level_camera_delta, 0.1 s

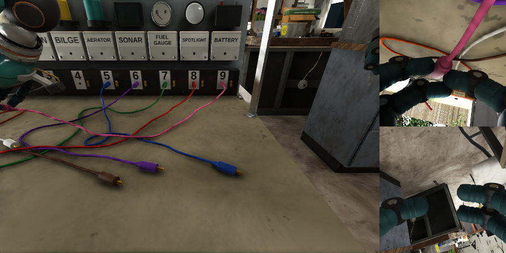R 343 61 311, 0 74 67, -93 -25 27, 26, tips 0 -22 129, 12 21 131, -12 21 131. L -395 138 335, -67 74 8, 8 17 -98, 0, tips 0 9 130, 12 -15 132, -12 2 129. Base. Head 0 29. Camera 193, 0 48 88, 100 0 0

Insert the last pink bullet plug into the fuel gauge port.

R500500500500500500499t500500500i500500500m500500500 L500498500500500500501t500493496i500513493m500502498
